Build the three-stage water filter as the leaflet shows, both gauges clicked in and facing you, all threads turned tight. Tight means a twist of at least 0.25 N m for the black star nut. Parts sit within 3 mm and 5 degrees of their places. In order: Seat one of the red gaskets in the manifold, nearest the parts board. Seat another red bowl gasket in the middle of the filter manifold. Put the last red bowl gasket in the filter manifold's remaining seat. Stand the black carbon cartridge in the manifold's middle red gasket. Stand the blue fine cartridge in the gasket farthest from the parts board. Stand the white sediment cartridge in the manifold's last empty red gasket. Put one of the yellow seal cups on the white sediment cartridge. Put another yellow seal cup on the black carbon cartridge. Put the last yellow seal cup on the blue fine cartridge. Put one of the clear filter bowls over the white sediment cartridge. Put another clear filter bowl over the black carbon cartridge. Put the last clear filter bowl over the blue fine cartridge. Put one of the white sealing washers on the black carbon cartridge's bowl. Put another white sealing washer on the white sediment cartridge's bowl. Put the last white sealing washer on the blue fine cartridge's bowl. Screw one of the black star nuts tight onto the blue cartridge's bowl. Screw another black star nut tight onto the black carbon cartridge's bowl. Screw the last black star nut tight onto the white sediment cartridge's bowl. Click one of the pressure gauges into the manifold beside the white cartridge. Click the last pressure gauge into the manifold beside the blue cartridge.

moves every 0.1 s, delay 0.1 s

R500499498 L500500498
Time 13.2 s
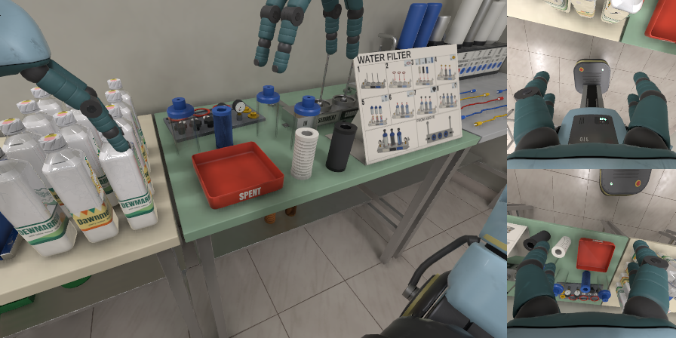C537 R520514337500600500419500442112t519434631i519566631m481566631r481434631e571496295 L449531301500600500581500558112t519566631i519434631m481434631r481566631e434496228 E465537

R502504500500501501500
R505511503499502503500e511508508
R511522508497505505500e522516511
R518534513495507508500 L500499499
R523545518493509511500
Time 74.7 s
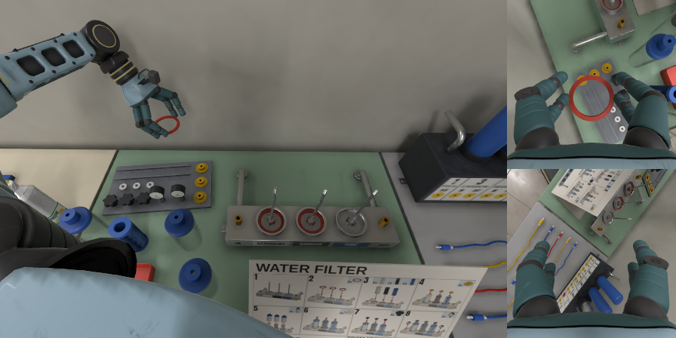C555 R635561263462588530440452564112t519434631i519566631m481566631r481434631e618532183 L446607368549586483465501406066t519541631i519459631m481458631r481542631e398551305 E525554

L563481475498488494500
L566490474497487493500r500493500
L567496473497487493500
L567498473498486493500r500492500
L567499473499486492500m500508500e504499507
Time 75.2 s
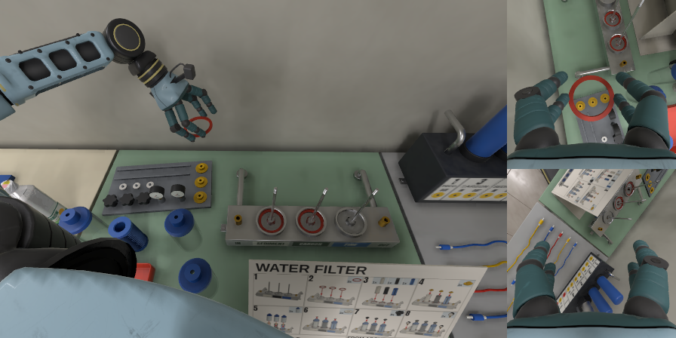C555 R635561263462588530440452564112t519434631i519566631m481566631r481434631e618532183 L471600359557582490482500402066t519541631i519459631m481458631r481542631e395550302 E525554

L567499473499486492500e507499510
L567499473499487492500e512499515
L567500472499487493500r500492500e516500519
L568500472500487493500e520499523
L568500472500486493500m500509500e526498526
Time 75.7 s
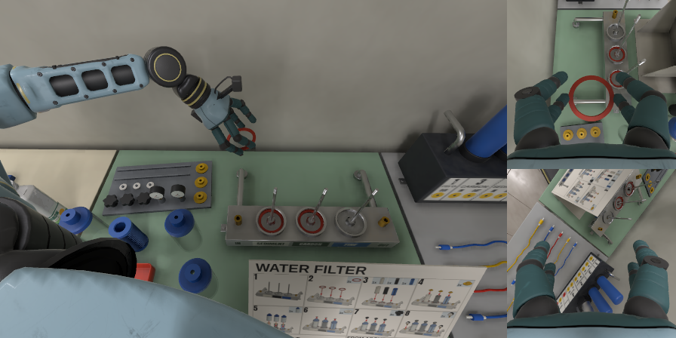C555 R635561263462588530440452564112t519434631i519566631m481566631r481434631e618532183 L499600349564576501501500400066t519541631i519459631m481458631r481542631e399550306 E525554

L568500472501486493500r500491500
L567499472501487493500
L567499472501487492500
L567500471501487492500
L568500471501487492500
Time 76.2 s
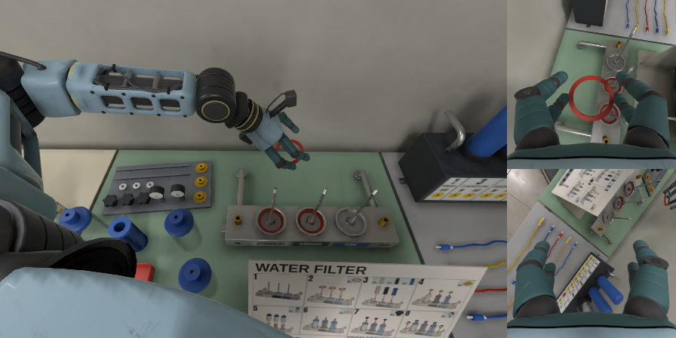C555 R635561263462588530440452564112t519434631i519566631m481566631r481434631e617532183 L526600339569571515520501402066t519541631i519459631m481458631r481542631e411549318 E525554

L568499471502487493500e566514527
L569499471502486493500r500490500e574518522
L569499471502486493500m500510500e579522515
L566499472502486493500e577528507
L561499473502487493500e572540497
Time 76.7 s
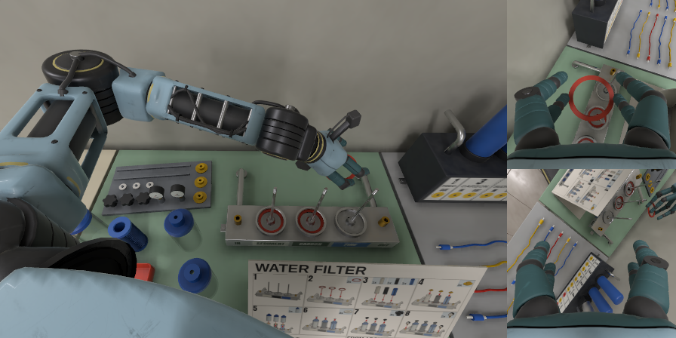C555 R635561263462588530440452564112t519434631i519566631m481566631r481434631e617532183 L554600329571565529538501407066t519541631i519459631m481458631r481542631e437555329 E525554

L552499477502489494500e562545489
L540499482502491495500e549543485
L526500488r500490499e533533486
L513501493e519519491
Lm500511500
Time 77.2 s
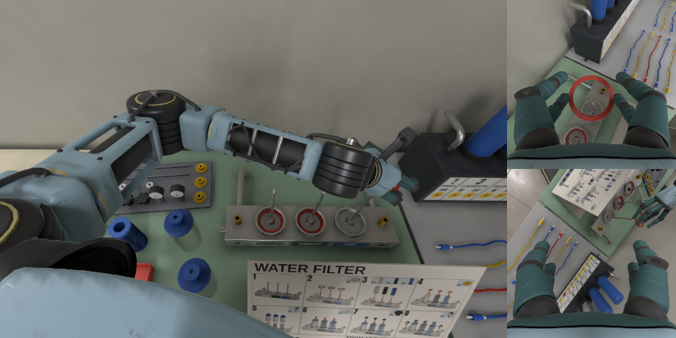C555 R634561263462588530440452564112t519434631i519566631m481566631r481434631e617532183 L572600322570559540549500413066t519541631i519459631m481458631r481542631e460569326 E525554

Lr500490499
L499500499
Lr500489499
hold
Lm500511499r500489500
hold
Lm500512499
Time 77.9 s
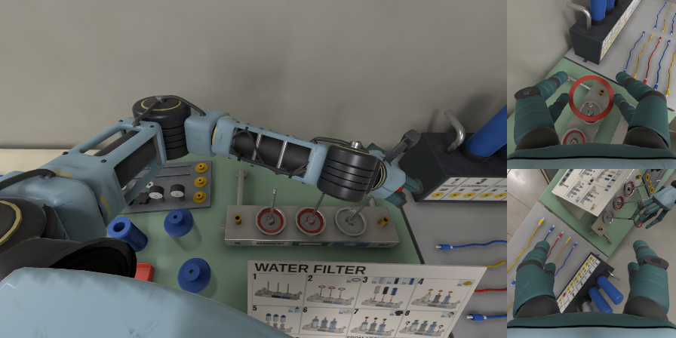C555 R635561263462588530440452564112t519434631i519566631m481566631r481434631e617532183 L573600322570559540550500413066t519541631i519459631m481458631r481541631e462571325 E525554

hold
hold
Lr500488499
hold
L498499500
Lr500487499
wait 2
L496505500
L494512500e495513496
L494525500e494524491
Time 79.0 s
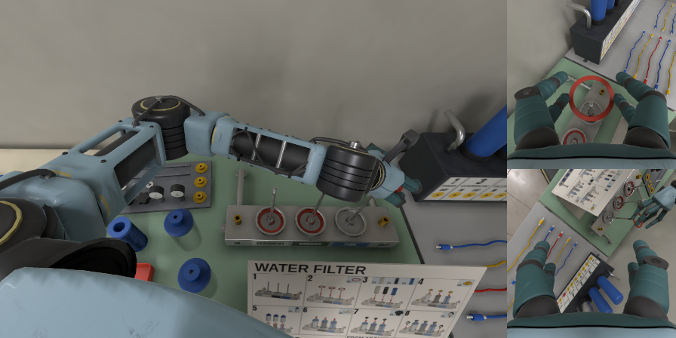C555 R635561263462588530440452564112t519434631i519566631m481566631r481434631e617532183 L572600322570559540550500413066t519541631i519459631m481459631r481542631e462572326 E525554

L495537500m500512499e494530488
L497547499e494537482
L498554499r500487500
L499556499
L498557499r500486500e495535477
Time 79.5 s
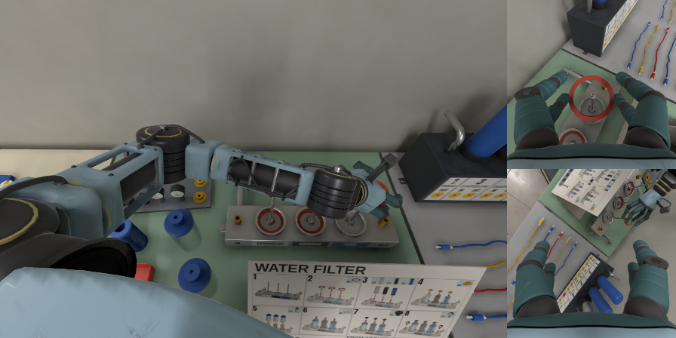C555 R635561263462588530440452564112t519434631i519566631m481566631r481434631e617532183 L572617322570559540550500413066t519541631i519459631m481459631r481542631e459584320 E525554

L498557499r500486499
L498557499e497533473
L498553499e498530473
L498547499e500524477
L497536499e501516483
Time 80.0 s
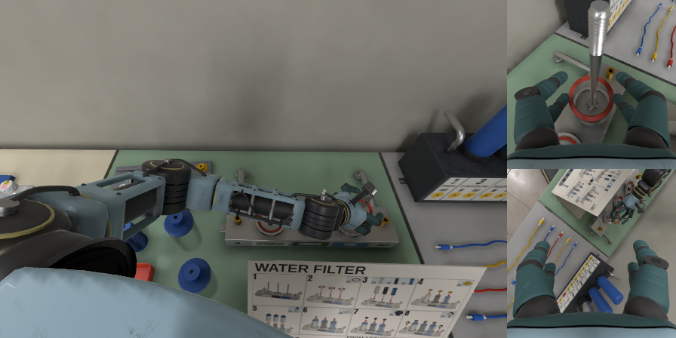C555 R635561263462588530440452564112t519434631i519566631m481566631r481434631e617532183 L572640322570559540550500413066t519541631i519459631m481458631r481541631e458597311 E525554

L498526499e502510489
L498519499m500513499e502508491
L498515499e502508491
L498509499
L499504500m500514498
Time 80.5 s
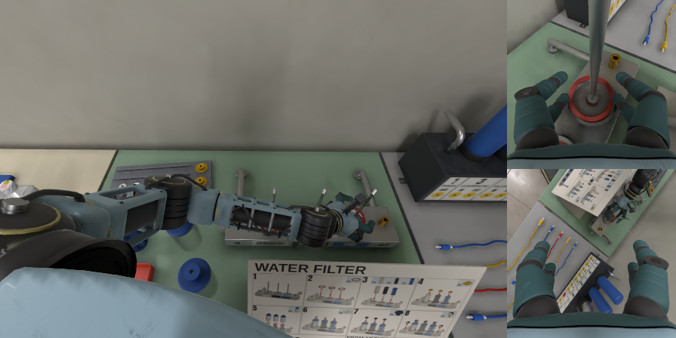C555 R635561263462588530440452564112t519434631i519566631m481566631r481434631e617532183 L571650322570559540550500413066t519541631i519459631m481458631r481541631e458602305 E525554

L499501500500499500500
hold
Lr500486498
hold
Lt500510500i500489500m500502501r500497500
Lm500500502r500499501
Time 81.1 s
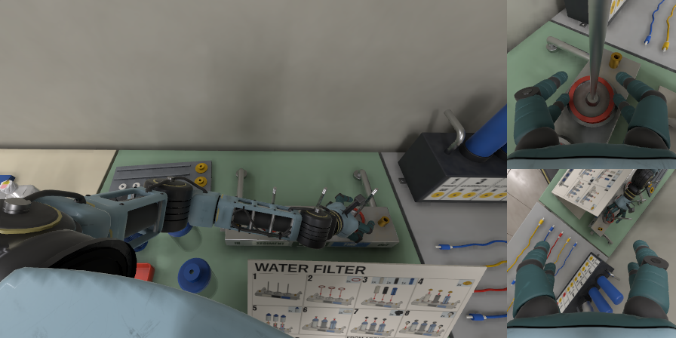C555 R634561263462588530440452564112t519434631i519566631m481566631r481434631e617532183 L572651322570559541550500413066t519541631i519459631m481459630r481542631e458603304 E525554

Lm500498502r500501501
Lm500498501r500502501
Lm500496501r500503501
Lt500501500m500494499r500505500
Lm500494499r500506499
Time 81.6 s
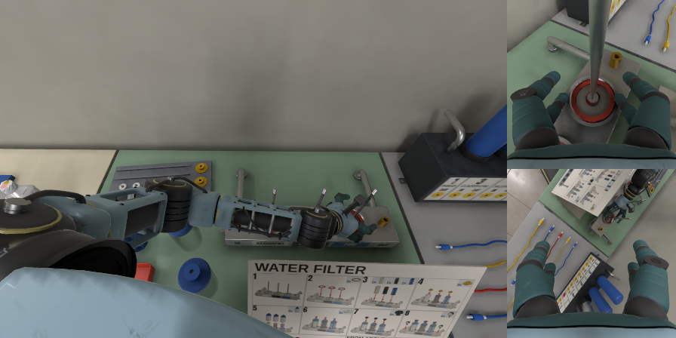C555 R635561263462588530440452564112t519434631i519566631m481566631r481434631e617532183 L572651322570559541550500414086t519551631i519449631m481455632r481544632e458603304 E525554

Lm500495499r500506499
hold
hold
L498494499
L498488499
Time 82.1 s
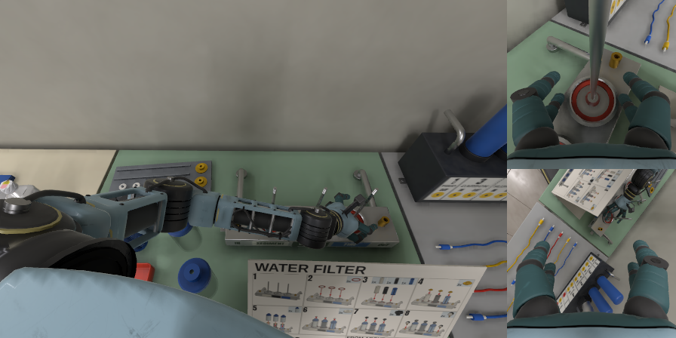C555 R635561263462588530440452564112t519434631i519566631m481566631r481434631e617532183 L572651322570559541550500414087t519552631i519449631m481449631r481551631e458603304 E525554

L499479499
L499471499
L499460500e499488514
L499451500e499484517
L499442500e501482519
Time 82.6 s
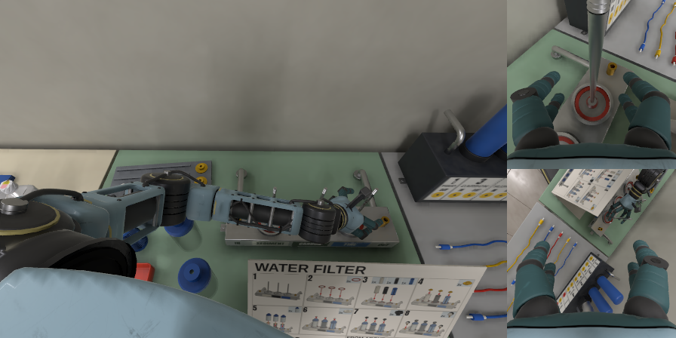C555 R635561263462588530440452564112t519434631i519566631m481566631r481434631e617532183 L571640322570559541550500414087t519552631i519449631m481449631r481551631e457601307 E525554

L499438499e503481518
L499436500e505481517
L499436499e507480516
L499440499e508481514
L498447499t500494500i500506500m500505500r500494500e509482512
